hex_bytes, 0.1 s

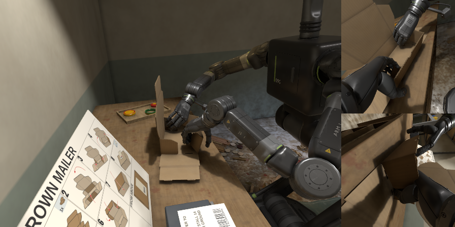R -18 457 911, -70 71 -8, 7 -4 -100, 0, tips 16 45 122, 17 57 126, 5 54 125, -12 50 122, -28 50 109. L 88 437 736, 6 98 16, 79 5 -62, 64, tips 15 -9 124, 21 -90 125, 4 -87 125, -13 -85 122, -28 -87 110. Base. Camera 1277, -2 39 92, 100 6 0

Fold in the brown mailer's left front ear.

800800800800800800FFF80080080080080080080080080080080080080080080081B80075F83880B8255C580080080080080D7FE800800800800800800800800800800800800
